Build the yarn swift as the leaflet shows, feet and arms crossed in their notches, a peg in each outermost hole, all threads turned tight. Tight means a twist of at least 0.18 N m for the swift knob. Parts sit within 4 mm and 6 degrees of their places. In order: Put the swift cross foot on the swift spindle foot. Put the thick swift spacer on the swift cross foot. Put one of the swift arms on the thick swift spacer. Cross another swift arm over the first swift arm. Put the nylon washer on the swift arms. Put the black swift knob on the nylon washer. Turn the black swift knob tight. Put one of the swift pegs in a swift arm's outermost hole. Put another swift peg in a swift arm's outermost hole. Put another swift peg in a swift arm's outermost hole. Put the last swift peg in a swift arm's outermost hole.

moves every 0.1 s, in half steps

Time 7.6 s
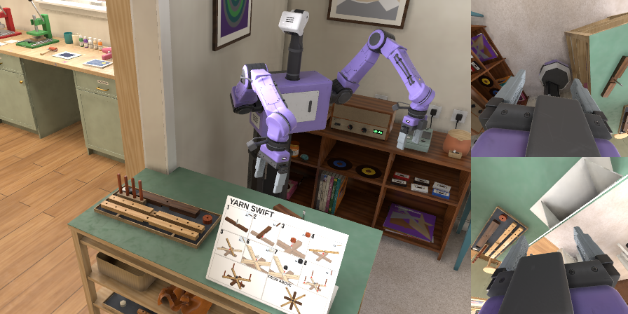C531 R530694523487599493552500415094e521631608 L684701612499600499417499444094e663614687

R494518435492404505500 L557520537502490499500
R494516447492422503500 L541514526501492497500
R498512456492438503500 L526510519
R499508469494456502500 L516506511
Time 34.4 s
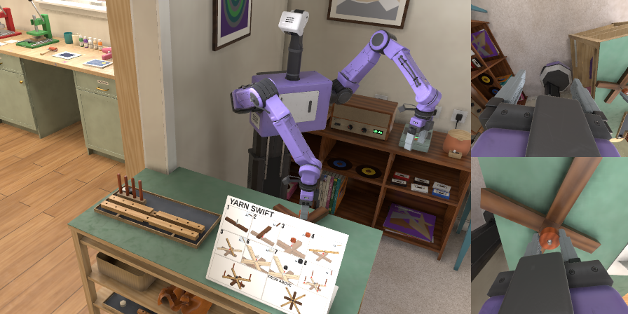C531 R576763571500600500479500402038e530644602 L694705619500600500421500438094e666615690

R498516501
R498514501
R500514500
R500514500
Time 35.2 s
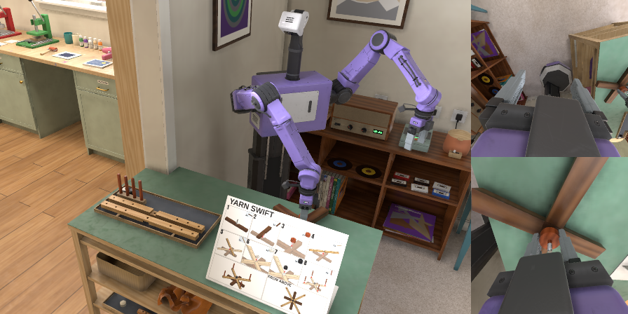C531 R576768571500600500479500402038e532648600 L694705619500600500421500438094e666615690

R500514500
R498514501
R498514501
R498510501
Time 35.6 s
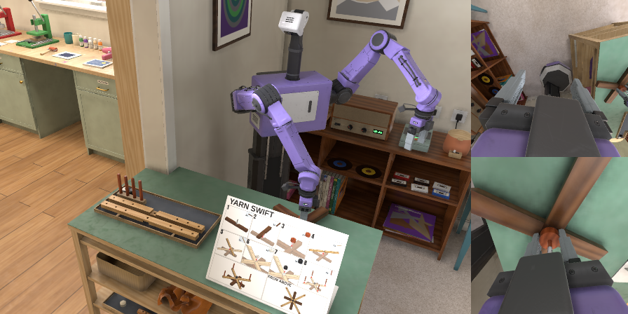C531 R576770571500600500479500402038e533649600 L694705619500600500421500438094e666615690

R500506500
hold
hold
R500500500
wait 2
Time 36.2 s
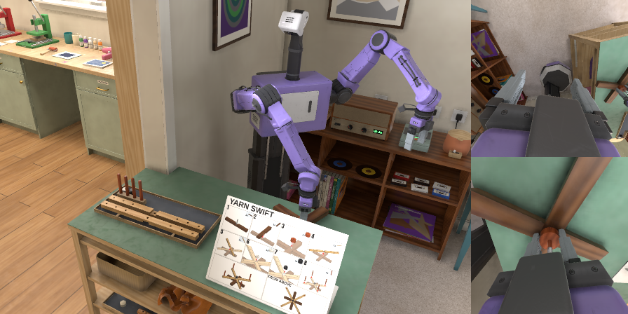C531 R576771571500600500479500402038e533649600 L694705619500600500421500438094e666615690

hold
R500500500500500500514
hold
hold
hold
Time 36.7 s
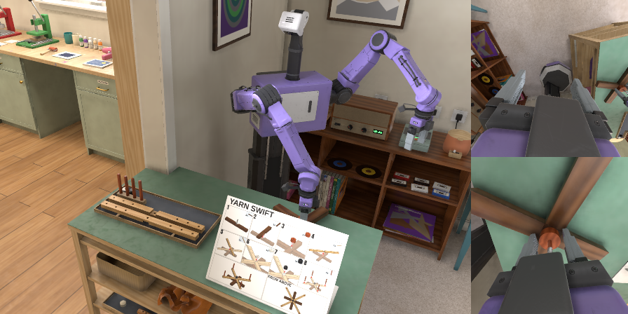C531 R576771571500600500479500402052e533649600 L694705619500600500421500438094e666615690

R499498498
R496476500
R488452500
R454434499500502500500
R411432498500504500500
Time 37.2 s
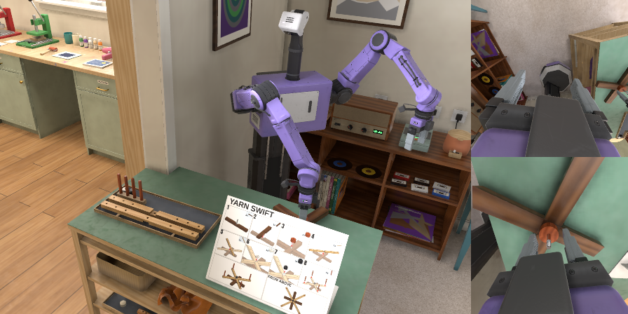C531 R575765571500600500479500402052e530645601 L695705619500600500421500438094e666615690

R369446496500506500500
R346464494500508500500
R335478494500508500500
R333484495501508502500e379476523
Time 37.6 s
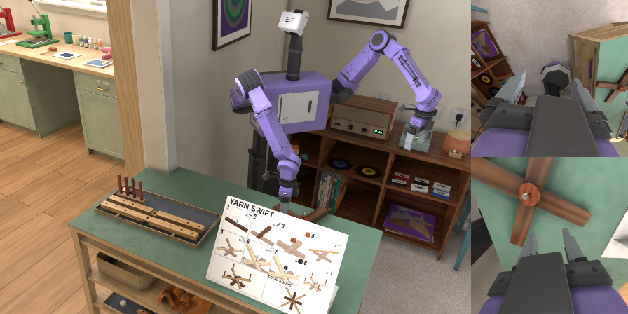C531 R552758570501600499475499403052e514636604 L694705619500600500421500438094e666615690

R333486495501508502500e375484528
R332488498501508502500e377490534
R331490499501508502500
R330492502501508502500
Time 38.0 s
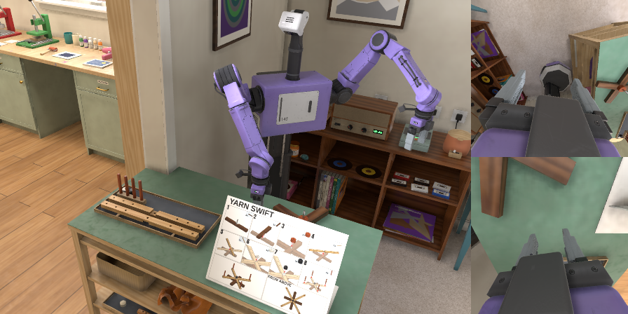C531 R526755569501600499471500404052e494633609 L694705619500600500421500438094e666615690

R331494506501508502500
R332496508501508502500
R331496511501508502500
R331498513501508502500
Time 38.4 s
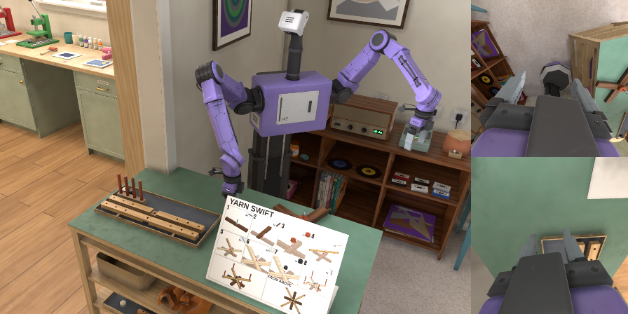C531 R499754570501600500467500406052e477634618 L694705619500600500421500438094e666615690

R331500518501508502500e427512561
R331504522501508502500e455504545
R330506523501508502500e480496527
R331504525499508503500e494494513
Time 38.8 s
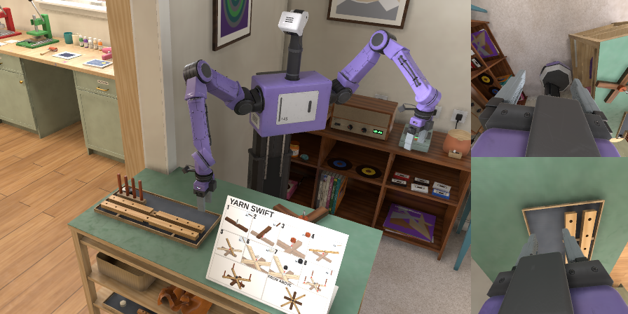C531 R472755573501600500462501407052e467635627 L694705619500600500421500438094e666615690

R331504525499508503500e496500505
R334504526499508503500e494508499
R344506524501508502500e492518491
R360510523501506502500e490526485
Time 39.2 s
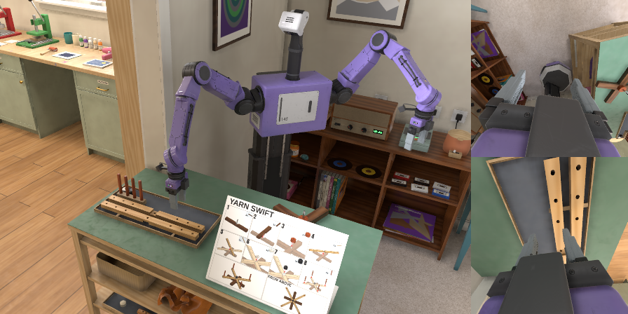C531 R449755576501600500459500409052e465636627 L695705619500600500421500438094e666615690

R394522516e486532485
R427534511498504501500e480538487
R459538507e482536490
R480536506e486528493
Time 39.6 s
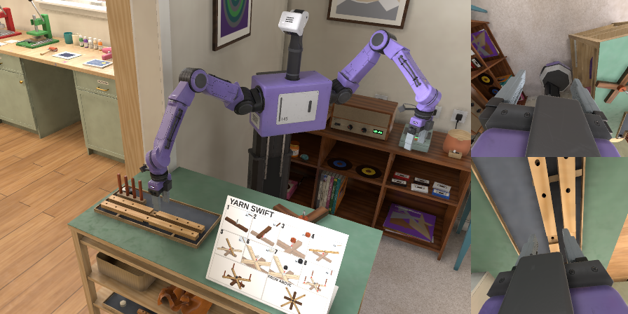C531 R431760579501600500456500410052e463642625 L694705619500600500421500438094e666615690

R494524502e492518495
R500514500
R502506499
hold
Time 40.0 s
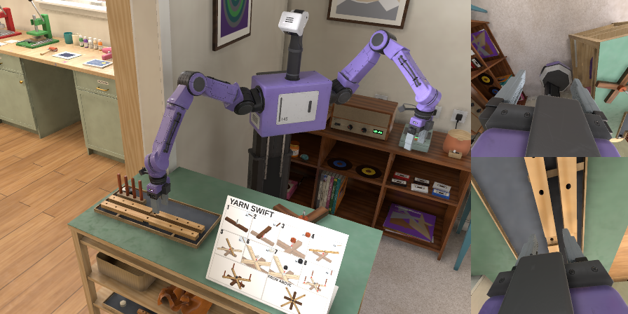C531 R430763579500600500456500410052e462645624 L694705619500600500421500438094e666615690

hold
R500500500
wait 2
R500512500501500502486
R500524500
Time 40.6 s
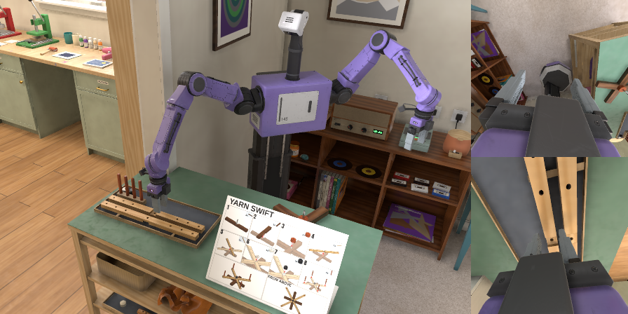C531 R430764579500600500456500410038e461645624 L694705619500600500421500438094e666615690

R500538500
R500544500
R500540500
R500534500
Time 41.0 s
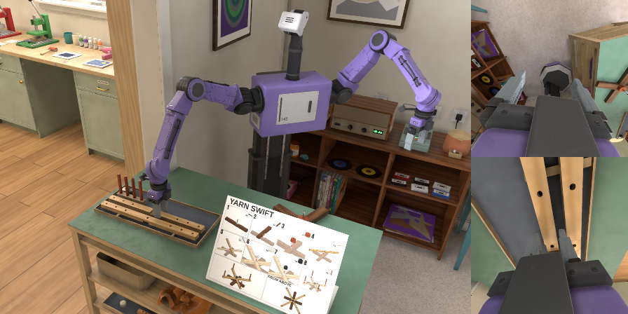C531 R430770579500600501456500410038e460649622 L694705619500600500421500438094e666615690

R500524500
R500518500
hold
hold
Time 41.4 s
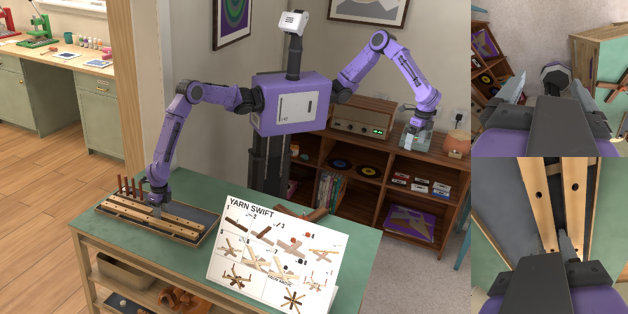C531 R430773579500600500456500410038e460652621 L694705619500600500421500438094e666615690

hold
hold
R501500502500500500478
hold
R500500500
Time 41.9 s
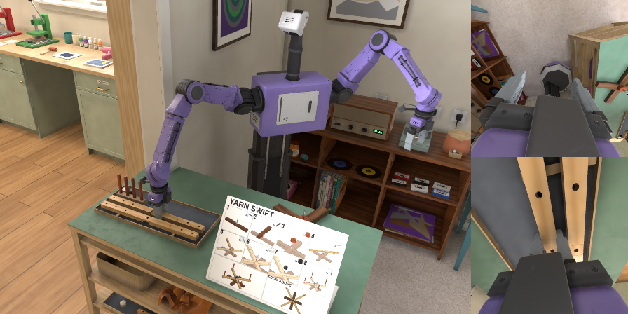C531 R430773579500600500456500410027e460652621 L694705619500600500421500438094e666615690

hold
R502486499
R503460498
R527436490500498500500
R567422479500494500500
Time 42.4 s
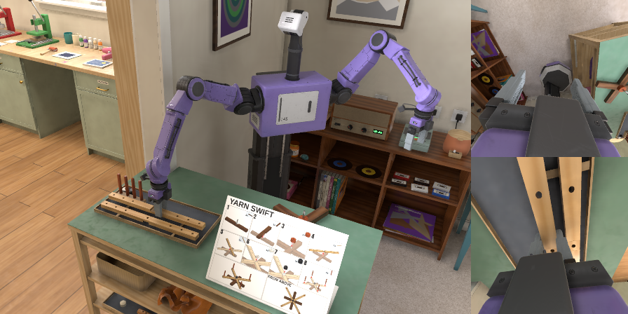C531 R432768578500600500456500410027e461649622 L694705619500600500421500438094e666615690

R611428465500492500500
R640442456500490500500
R654458451502490499500
R659468451502488499500
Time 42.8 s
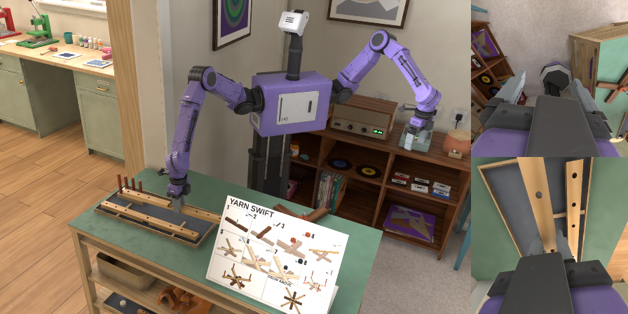C531 R453758571499600500461500408027e472637619 L695705619500600500421500438094e666615690

R660470450502488499500
R662470453500488500500
R664470457500488500500
R666472463499488498500
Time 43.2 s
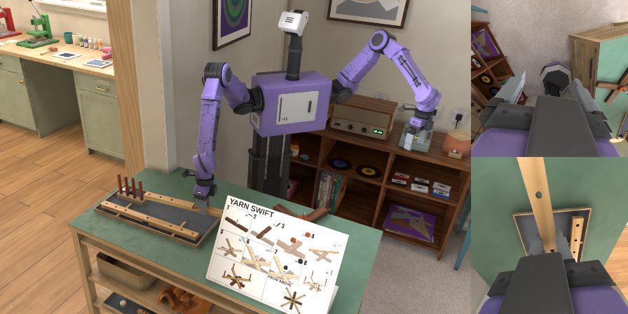C531 R479753564499600500467500406027e487632614 L694705619500600500421500438094e666615690

R666474470501488497500
R667476476501488497500
R667478483502488499500
R667478490500488500500
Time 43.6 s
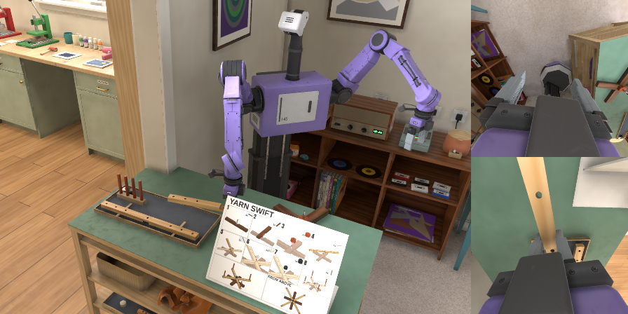C531 R502750560500600500472500404027e501629611 L694705619500600500421500438094e666615690

R668480499500488500500
R668482507499488498500
R670484513499488498500
R668484521501488497500
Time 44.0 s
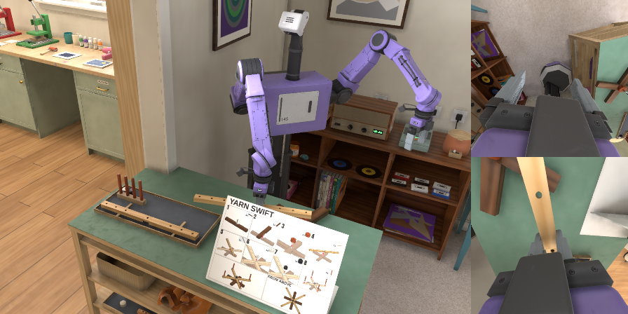C531 R533747561499600500479500402027e517627612 L694705619500600500421500438094e666615690

R668486525502488499500
R667488531502488499500
R667488531500488500500e595508522
R666488534499488498500e593512526
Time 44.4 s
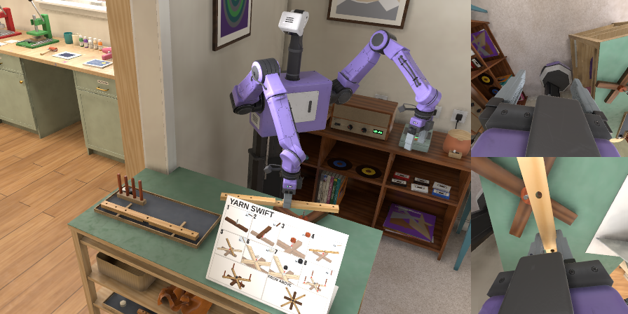C531 R560745566499600500485500401027e532628615 L694705619500600500421500438094e666615690

R656494533499488498500
R640508529499490498500
R607526522500492500500
R568544514e534542483
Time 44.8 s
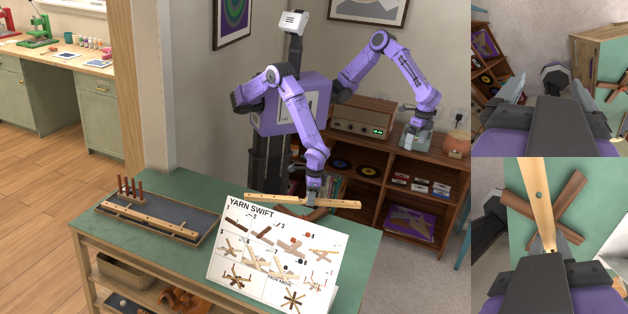C531 R582747570499600500491500400027e545631618 L695705619500600500421500438094e666615690

R535552506
R513546501
R502532499
R500518500499500498500
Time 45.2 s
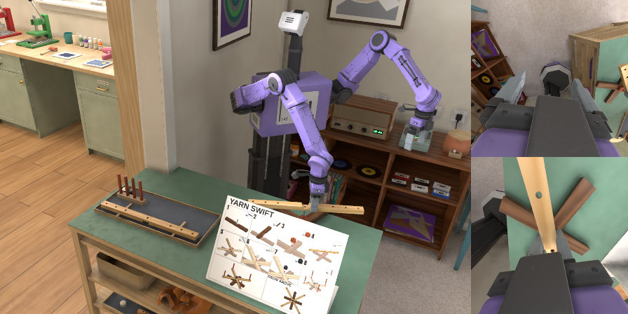C531 R584754571500600500491500400027e548637614 L694705618500600500421500438094e666616690

R498508501
hold
hold
hold
hold
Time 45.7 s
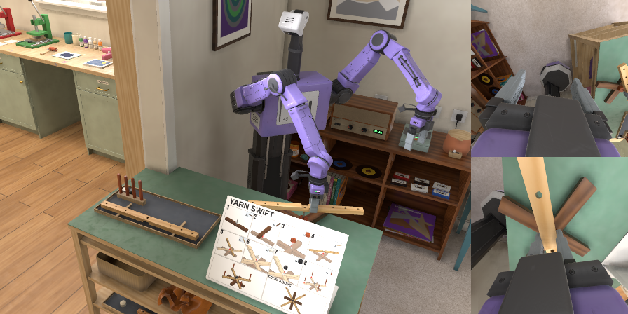C531 R584755571500600500491500400027e548638614 L694705619500600500421500438094e666616690

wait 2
R500500500
R499502498
R499506498
R497508499
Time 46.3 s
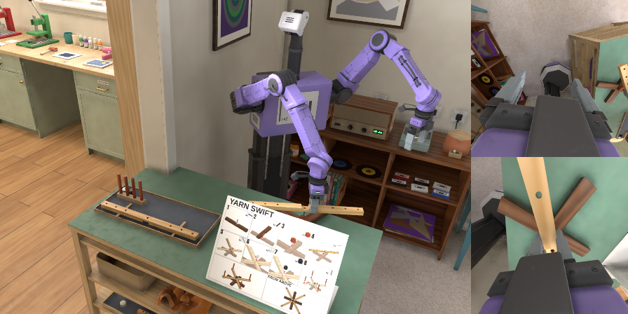C531 R584755571500600500491500400027e548638614 L694705619500600500421500438094e666616690

R497508499
R497508502
R501506502
R504504502
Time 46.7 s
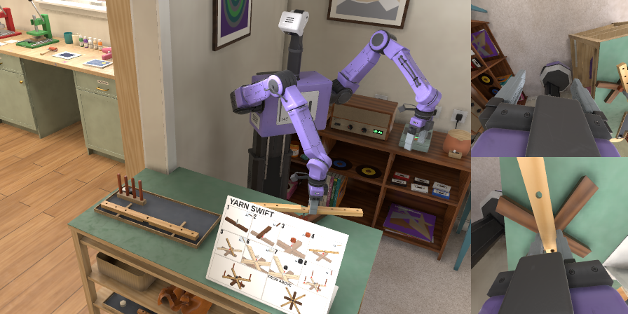C531 R584757571500600500491500400027e548639613 L694705619500600500421500438094e666616690

R503502498
R500500496
R498504497
R498506501
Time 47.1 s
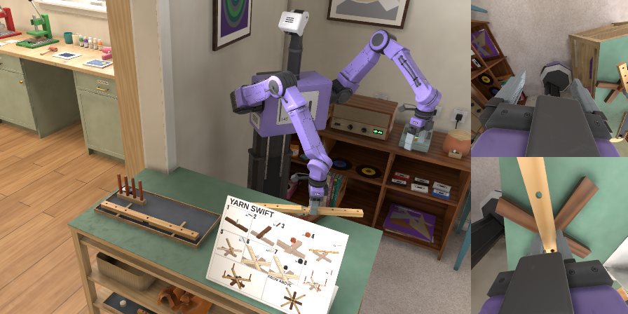C531 R584757570500600500491500400027e548639613 L694705619500600500421500438094e666616690

R498510501
R498512501
R498512501
R499512503
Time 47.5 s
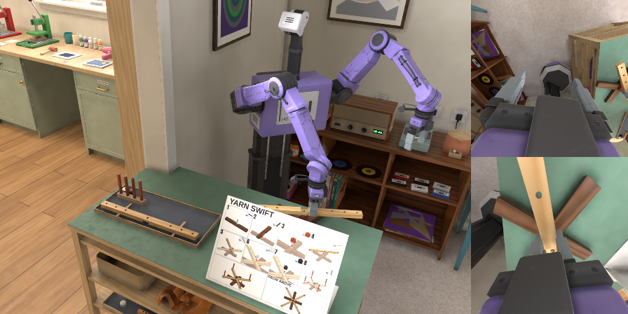C531 R584759570500600500491500400027e549640612 L694705619500600500421500438094e666616690

R499512503
R498512504
R500508500
R504504495
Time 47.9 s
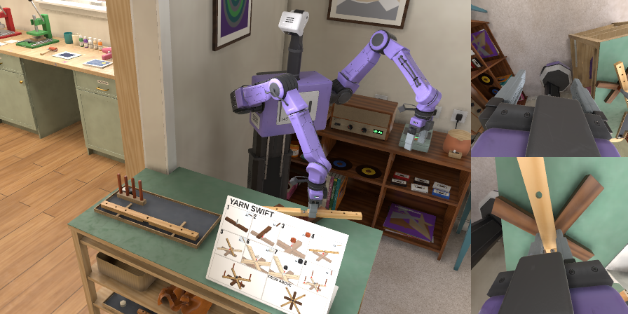C531 R584761571500600500491500400027e549642612 L695705619500600500421500438094e666616690

R502502496
R496502498
R492500503
R498500504
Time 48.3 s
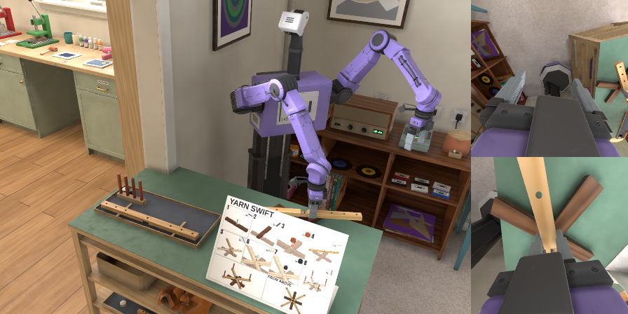C531 R584761570500600500491500400027e549642612 L695705619500600500421500438094e666616690

R503500505
R505504504
R503506501
R499512498
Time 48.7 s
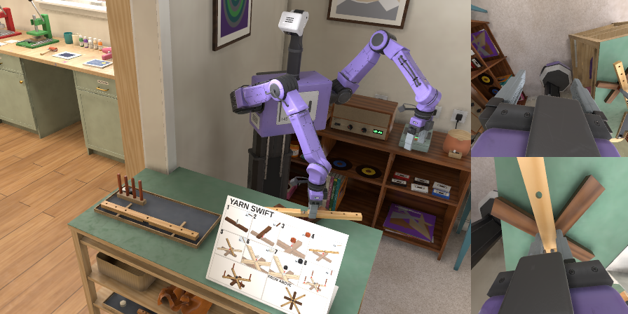C531 R584762571500600500491500400027e549642612 L694705619500600500421500438094e666616690

R499514498
R499514498
R500514500
R500514500
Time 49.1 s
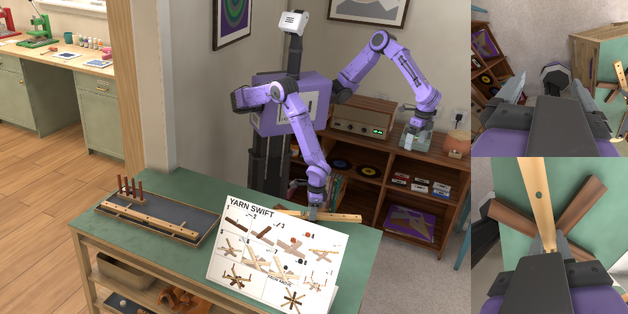C531 R584765571500600500491500400027e550644611 L694705619500600500421500438094e666616690

R498514501
R500510500
R500506500
hold
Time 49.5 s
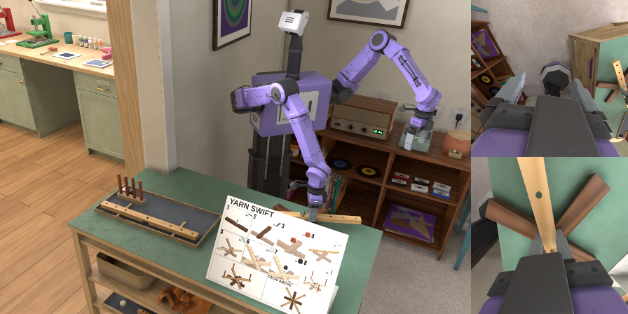C531 R584766571500600500491500400027e550645611 L694705619500600500421500438094e666615690

hold
R500500500500500500500
hold
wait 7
R500500500500500500519
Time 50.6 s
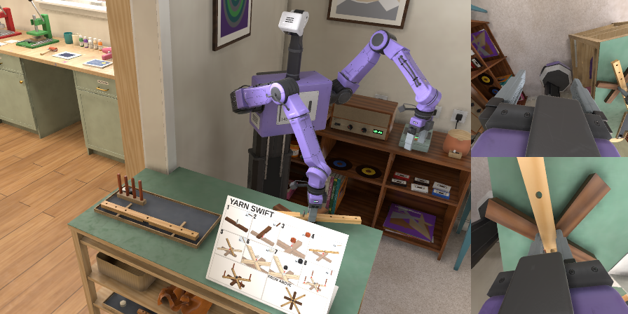C531 R584766571500600500491500400028e551645611 L694705619500600500421500438094e666616690

hold
hold
hold
R500492500
R498468501
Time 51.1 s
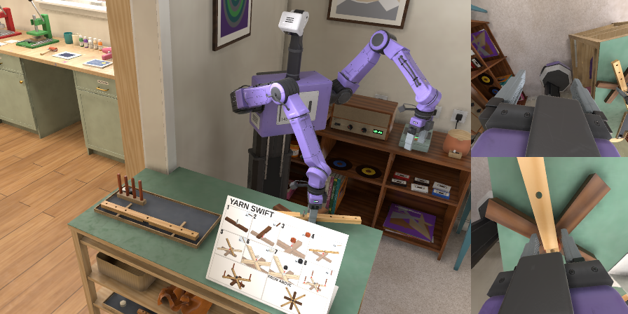C531 R584766571499600500491500400046e551645611 L694705619500600500421500438094e666616690

R487442501
R453420501500504500500
R413420501500506500500
R371440499502508499500
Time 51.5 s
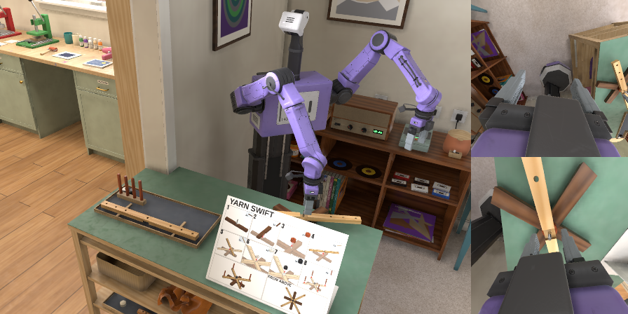C531 R576754571500600499489499401046e545636613 L695705619500600500421500438094e666616690

R347466498502510499500
R334486500502512499500
R331494499501512502500
R329494500501512502500
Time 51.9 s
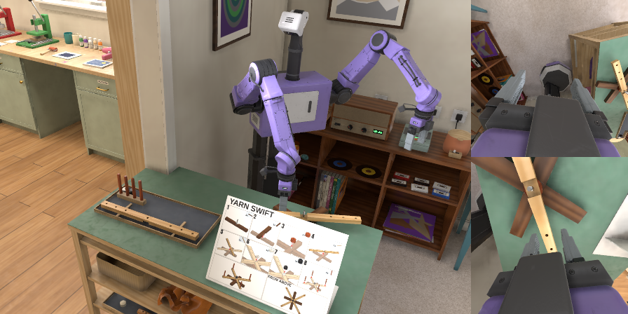C531 R554751570501600500484500401046e529628613 L694705619500600500421500438094e666616690

R329494500501510502500
R329496500501510502500
R329498500501510502500
R328500498501512502500
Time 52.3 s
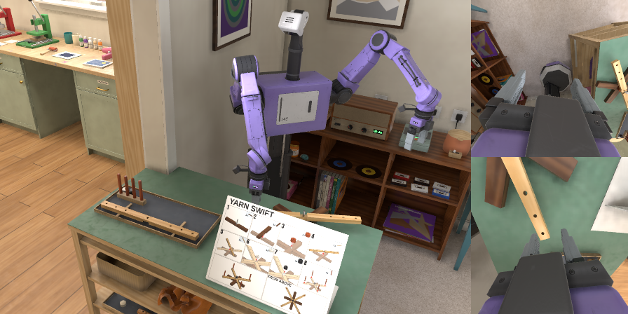C531 R523750570500600500478500403046e513625614 L694705619500600500421500438094e666616690

R328500498500512500500
R328502498500512500500
R328506498499512503500
R326508499499512503500
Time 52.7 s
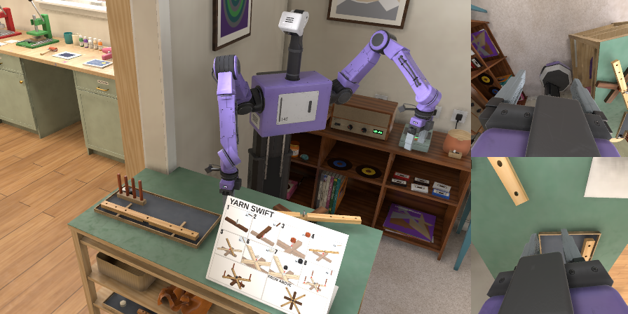C531 R500750569501600500472500404046e495626616 L694705619500600500421500438094e666616690

R326508499499512503500
R326510499501512502500e415530519
R326510499501510502500
R326512499501510502500
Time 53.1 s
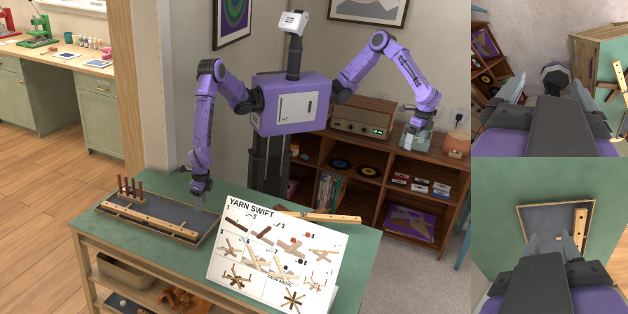C531 R469752569501600500465501406046e481630619 L694705619500600500421500438094e666616690

R328512498499512503500
R328514498499512503500
R332514498499512503500
R345516499498510501500
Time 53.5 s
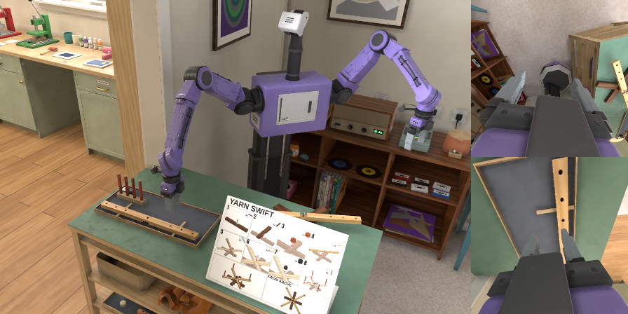C531 R445754568501600500460501408046e468639622 L694705619500600500421500438094e666616690

R367520500498508501500
R400534500499506503500
R433542500499504503500
R464542499
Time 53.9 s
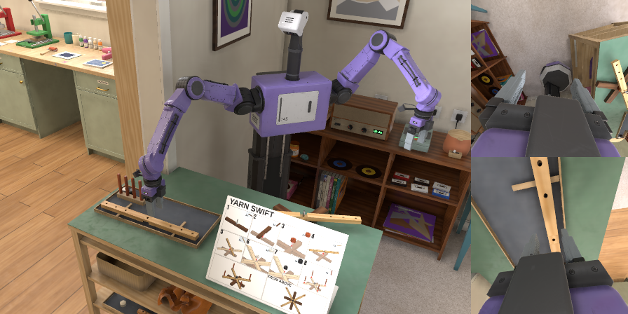C531 R426760568501600500457500410046e460649623 L694705619500600500421500438094e666616690

R483532499
R494520499
hold
R500504500
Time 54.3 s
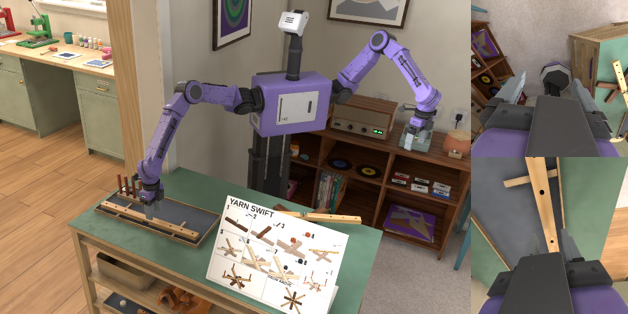C531 R425763568500600500457500410046e458653622 L694705619500600500421500438094e666616690

hold
hold
hold
R500518500500502500500
R499534498
